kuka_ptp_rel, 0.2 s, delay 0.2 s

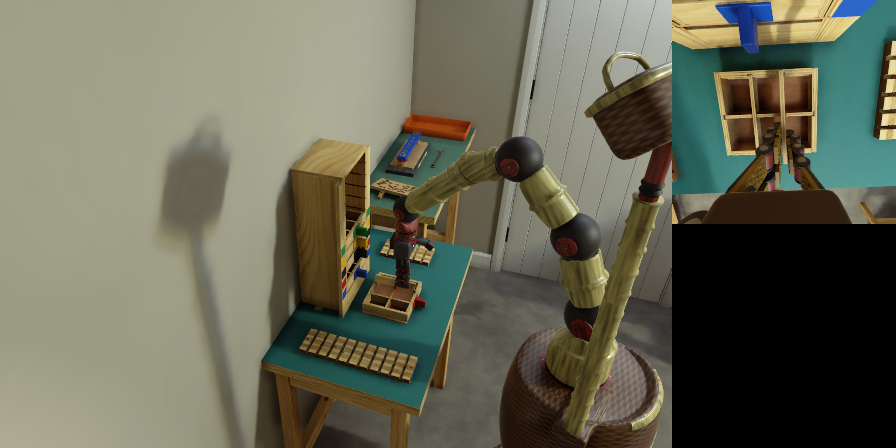R joints 3 22 16 99 0 44 -19, 600 -27 73, -1 0 -100, 28 -96 0, 5. Torso joints 70. Base. Camera -132 1192 1268, 53 -64 -56, -78 -62 -3

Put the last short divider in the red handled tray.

PTP_REL {A1 0.04, A2 0.27, A3 0.19, A4 -0.06, A5 0.00, A6 -0.40, A7 -0.04}
GRIP(0.0)
